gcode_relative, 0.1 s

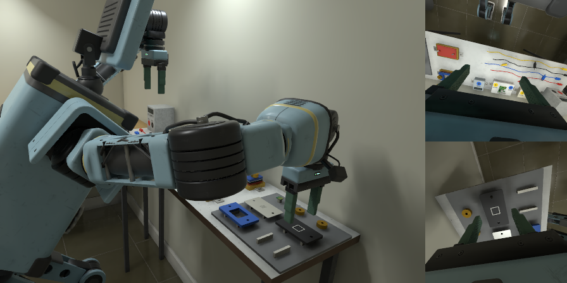R 490 -491 66, 0 1 -100, -100 1 0, 66. L 360 63 283, 0 0 -100, 0 100 0, 110. Base. Camera -10 -863 402, 53 80 -29, 84 -54 5

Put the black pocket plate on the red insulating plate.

T1 G91 G1 X0.2 Y-0.5 Z-1.6
